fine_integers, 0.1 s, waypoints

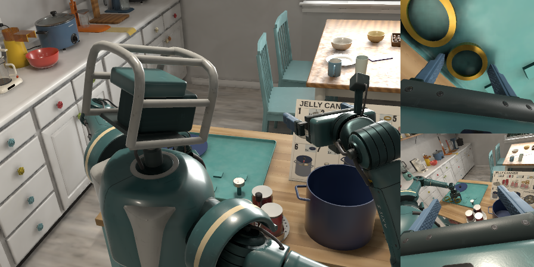R 291 -205 1454, 45 86 -24, 89 -46 1, 110. L 385 427 894, 0 -1 -100, 96 -28 0, 84. Base. Camera -344 -677 1876, 51 69 -51, 78 -63 -8
29093,-20457,145377,-17642,-10794,-13962,11000,38488,42705,89404,25113,18789,-59,8392,0,0,0

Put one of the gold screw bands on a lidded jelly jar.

29075,-20462,145367,-17637,-10797,-13968,11000,38397,42750,88804,25104,18801,-51,8392,-25,2,2
